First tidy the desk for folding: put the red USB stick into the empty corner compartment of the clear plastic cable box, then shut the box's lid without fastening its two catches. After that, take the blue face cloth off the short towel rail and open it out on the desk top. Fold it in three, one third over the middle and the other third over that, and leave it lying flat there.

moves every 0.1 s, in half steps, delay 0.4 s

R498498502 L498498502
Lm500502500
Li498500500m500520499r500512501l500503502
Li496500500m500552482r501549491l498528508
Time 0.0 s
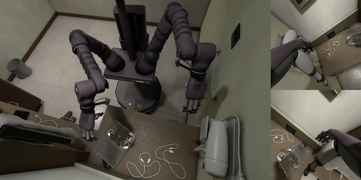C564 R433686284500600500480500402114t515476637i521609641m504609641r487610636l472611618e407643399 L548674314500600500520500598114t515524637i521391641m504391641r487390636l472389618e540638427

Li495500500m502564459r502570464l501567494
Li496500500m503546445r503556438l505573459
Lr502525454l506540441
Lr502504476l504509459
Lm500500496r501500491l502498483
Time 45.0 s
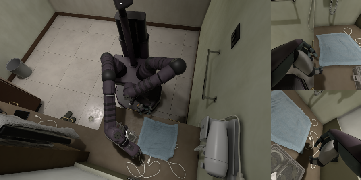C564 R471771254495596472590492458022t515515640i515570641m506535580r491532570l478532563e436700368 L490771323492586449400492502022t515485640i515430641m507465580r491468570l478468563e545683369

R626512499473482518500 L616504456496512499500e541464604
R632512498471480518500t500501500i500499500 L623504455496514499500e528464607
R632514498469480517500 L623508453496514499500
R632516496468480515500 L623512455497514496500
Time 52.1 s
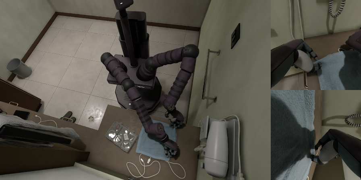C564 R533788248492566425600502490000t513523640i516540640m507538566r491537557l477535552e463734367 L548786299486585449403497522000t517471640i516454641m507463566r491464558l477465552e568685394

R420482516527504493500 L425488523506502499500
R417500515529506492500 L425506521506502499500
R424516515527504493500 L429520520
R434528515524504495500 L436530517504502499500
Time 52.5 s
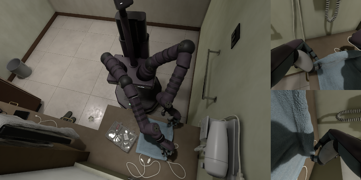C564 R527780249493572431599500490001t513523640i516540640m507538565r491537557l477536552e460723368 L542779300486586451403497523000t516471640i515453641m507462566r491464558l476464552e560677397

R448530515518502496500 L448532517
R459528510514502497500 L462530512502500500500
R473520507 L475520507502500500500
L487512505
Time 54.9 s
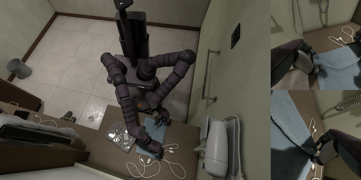C564 R506786254495587450599498486012t515522639i515562641m507535579r491532570l478532563e451714366 L522784306486588455403497524012t515479640i515438641m507465580r491468570l478468562e562684384

R417470525504502499500e448442515 L417476525498502498500
R411458522510504498500 L411464526495506495500
R416460519515504495500 L415464525494508491500
R429474512521504494500 L429478520494510489500e460510453
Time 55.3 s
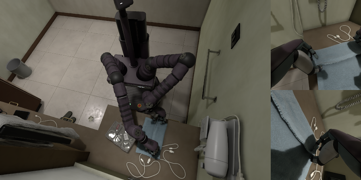C564 R499785256495587450599498485015t515520639i515564641m507535579r491532570l478532563e447707368 L515784308486588455403497524015t515480640i515436641m507465580r491468570l478468562e560686379

R451490508519504492500 L452492516494510489500e471514459
L473500509
hold
hold
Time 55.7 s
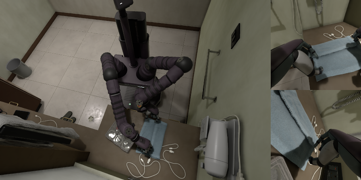C564 R485780259495588453599497483024t515514639i515570641m507535579r491532570l478532563e438698370 L501780312487588454403499526024t515486640i515430641m507465580r491468570l478468562e555687373

R496498503
hold
R496500503t500502500i500498499 L498500500
R494508501504496499500t500501500i500499500 L498510500500502500500
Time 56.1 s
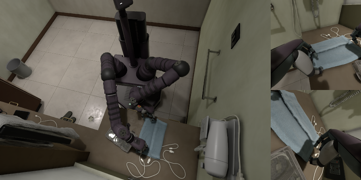C564 R480779260497592461598495482024t515514639i515570641m507535579r491532570l478532563e436698369 L495779313489587452405505530024t515486640i515430641m507465580r491468570l478468562e551688367

R488520500508492500500 L498520500500504500500
R485534499510490500500 L498534500
R485540499508490498500 L498542500500504500500
R490538500506494499500 L498538500
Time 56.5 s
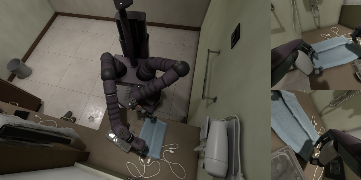C564 R479779260497592461598495481022t515515639i515569640m507535579r491532570l478532563e436697369 L495779313489587452405505530024t515486640i515430641m507465580r491468570l478468562e551688367

R494530501 L496530503
L498516502
hold
hold
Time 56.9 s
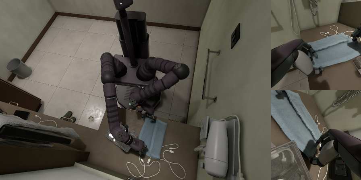C564 R477785260499594466599496486022t515515639i515569641m507535579r491532570l478532563e435702366 L495785313488587452405504532024t515486640i515430641m507465580r491468570l478468562e551691364

hold
R498500502
R498504502 L498500502
R499506504 L498502502
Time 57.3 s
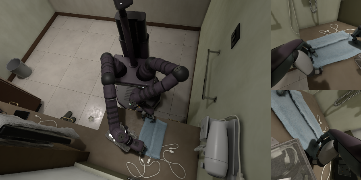C564 R477788260500594467599496487022t515515639i515569641m507535579r491532570l478532563e435704365 L495788313488587452406505532024t515486640i515430641m507465580r491468570l478468562e550694362

R499508504
R499510504
R498508502i500499500 L500502500
Rt501504501i500494500 Lt499494500i500505500
R498506500
Ri500494500 Li500505500
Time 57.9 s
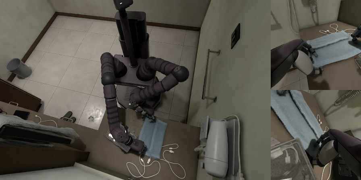C564 R477788260500594466599496487022t514515639i515569641m507535579r491532570l478532563e435704365 L495788313488587452406504532023t516486640i515430641m507465580r491468570l478468562e550694362

Rt501505500i500494500 Lt499496500i500505500
Rt501505500i500494500 Lt499496500i500505500
R498506502t501506500i500493500 Lt499496500i500506500
Ri500493499 Lt499495500i500506500
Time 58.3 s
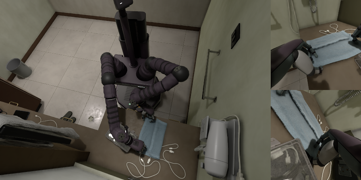C564 R477788260499594466599496487020t514515640i515565641m507535579r491532570l478532563e435704365 L495788313487587452406504533019t516483640i515433641m507465580r491468570l478468562e550694362

Rt501506499i500493499 L498502502t499495500i500506500
Rt502506499i501493499 Lt499495500i500506500
Rt502506500i501494500 Lt499495500i500507500
Rt501504500i500494500 Lt499495499i500507499
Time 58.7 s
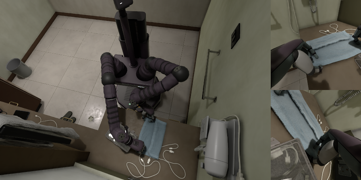C564 R477788260499594466599496487014t514518640i515560641m507535579r491532570l478532563e435705365 L495788313488587452406504533013t516480640i515438641m507465580r491468570l478468562e550694362

Rt500504500i500499499 L498500502t499494499i500507499
Rt500505500 Li500502499
L496502503t499495500
R496506501t501505500 Lt499495500
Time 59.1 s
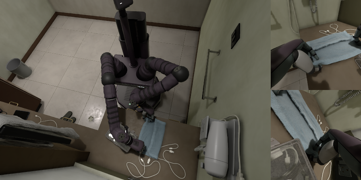C564 R477788260500594466599496487005t514524639i515554641m507535579r491532570l478532563e435705365 L495788313488587452405505532005t516475640i515444642m507465580r491468570l478468562e550694361

Rt501505500 Lt500494500i500502499
Rt501505500 Lt500498499
Rt501506500 Lt500491497i501511496m500500498r500500499l500500499
Rt501506500 Lt500484495i502518493m500500496r500500496l500500497
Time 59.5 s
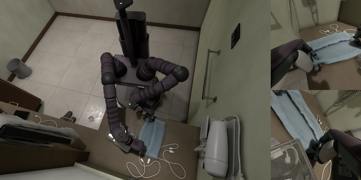C564 R477788260500594466599495487001t514529640i515554641m507535580r491532570l478532563e435704365 L495788313488587452406505532002t515472640i515445642m507465580r491468570l478468562e550694361

Rt501506499 L498500502t501479493i503523490
Rt501507499 L498500502i503519491m500500496r500500496l500499497
Ri500499500 L498500502m500500496r500499496l500499497
Lm500500496l500499497
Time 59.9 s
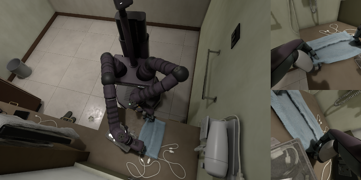C564 R477788260500594466599496487000t514532640i515554641m507535580r491532570l478532563e435705365 L495788313488587452406505532001t516471640i515445641m507464580r491468570l478468562e550694361

Ri501497499 L498502502m500500496r500499497l500499497
Rt502512496i502489496m500500498r500500497l500500498 Lm499500496r500499497l500499497
Rt503519493i503482492m500500496r500500496l500500497 Lm499500496r500499497l500499497
Rt503521492i503480491m500500496 Lm500499496r500499497
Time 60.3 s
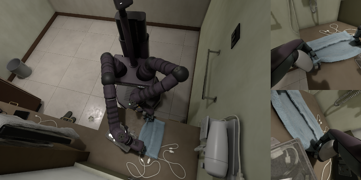C564 R477788260500594466599496487000t514535640i515555641m507535580r491532570l478532563e435705365 L495788313488587452406505532000t516466639i515449640m507464574r491468564l478468558e550694361

Rm500500496r500501496l500501497 Lr500499498l500499498
Rm500500496l500501497 Lm500499498r500498498l500499499
Rm500500496r500501497l500501497 Ll499499499
Rm500500496r500501497l500501497
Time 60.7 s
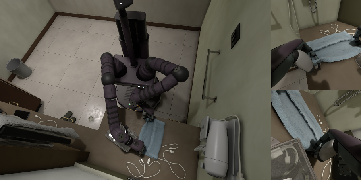C564 R477788260500594466599496487000t514537640i515554640m507535577r491532568l478532561e435705364 L495789313488587452406505532000t516466639i515449640m507464569r491466560l477466554e550694361

Rm500500496r500501497l500501497
Rm500500496r500501497l500501497
R501500504500500500500m500501497r500501497 L500496502
R505488503498500498500l500501498 L504484501
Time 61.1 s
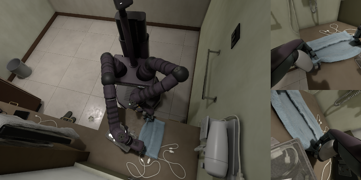C564 R477788260500594466599495487000t514537640i516554640m507536572r491533563l477533557e435705364 L495789313488587452406505532000t516466639i515449640m507463566r491464558l477465552e550694361

R514470499495500497500m500502499r500502498 L514466499500500498500
R524450495491498494500 L524446497t501486496i503516493
R539440490486498493500t502514495i501486494m500501499l499501500 L540440494497498496500t500492498i502510496
R554444485482498489500t501509497i500491497 L555444491497498495500t500494499i502508497e517448576
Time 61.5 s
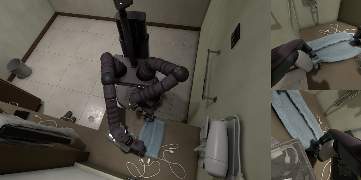C564 R477788260500594466599495487000t514537640i516554640m507536567r491535559l477534553e434705364 L495788313488587452406505532000t516466639i515449640m507463566r491464558l476465552e550694361

R569462480477500486500 L569460486496498493500e519458572
R577484478474500485500 L578480480496500493500e520470561
R578506480474500485500 L578502480496500493500t499493498i501509496e519484543
R572524481475498487500 L572520481496500493500e518500521
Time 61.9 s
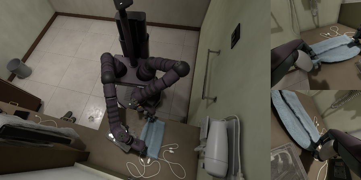C564 R481782259503593462599492488000t514537640i516554640m507538566r491537557l477535552e435702366 L498782312489587452406506532000t516467639i515449640m507463566r491464558l476465552e552688369

R558532484480500490500 L560528486496500493500t499492498i501510496e519512504
R543530489484500493500 L545530489
R527522494491500496500 L527522494t500490497i502512495
Lt500488496i503514494
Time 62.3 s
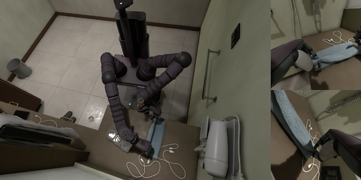C564 R493778255510587451598483490000t514536640i515554641m507538565r491537557l476536552e436703366 L510778309492586450406510532000t516467639i515448640m507463566r491464558l476465552e555682380

R504504499498500498500 L504504501t500493498i502510496
hold
hold
hold
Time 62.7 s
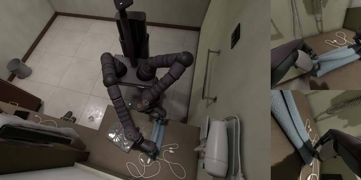C564 R502783252514581443597478492000t514536640i515554641m507538565r491537557l476536552e437708364 L519782307495586449406513532000t516466639i515448640m507463566r491464558l476465552e557683380

Rt502509497 Lt499493498i501509496
Rt502503498i501495497m500499503r500498503l501498502 Lt499497499i501505498m500500502r500501503l501501502
Rt501493499i500502499m500497509r500496508l501497507 Lt498505500i500496499m500502509r500502506l501502505
Rt501487500i500507500m499499508r500498507l501498506 Lt499511501i500491500m500502508r501505509l501504508
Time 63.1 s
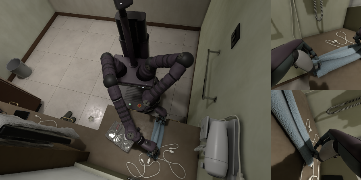C564 R503784252514581443597477492000t514536640i515554641m507538565r491537557l476536552e437708363 L520783306495586449406513531000t517467639i515448641m507463566r491464558l476465552e558684380

Rt501487501i500508501m499499510r500497508l501498507 Lt499511500i500490500m500501510r500503509l501503507
Rt500489501r500499506l500499505 Lr500501506l500501505
Rt500493500i500501500m500499504l500499503 Lt500502500i500498500m500500505
Rt500495500
R500498502m500500501 L500498500
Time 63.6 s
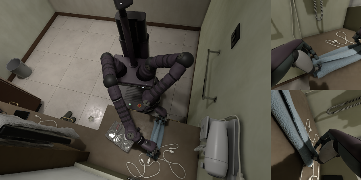C564 R503784252514581443597477492005t515527639i515559640m507536574r491533565l478533559e437708363 L520783306495586449406513531006t515474640i515441640m507465574r491468566l478468559e558684380

R510498498t500499500 L510498498i500501500
R522498496t501506500i501495499m500500499r500500499l500500499 L523498493
R540498488t501512498i501490497m500500496r500500496l500500497 L543498489
R554496483t501513498i501489496m500500497 L556498485500500498500t500506500i500493500
